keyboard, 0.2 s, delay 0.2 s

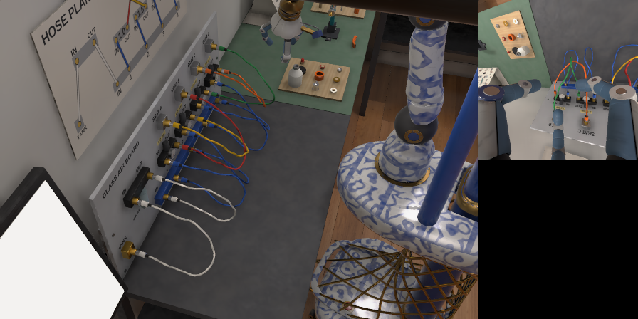R 116 834 1246, -6 94 33, -83 13 -54, 60, tips 0 -38 140, 33 19 140, -33 19 140. Base. Camera 2029, -1 72 69, 100 1 0

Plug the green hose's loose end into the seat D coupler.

> d1 s1 x1
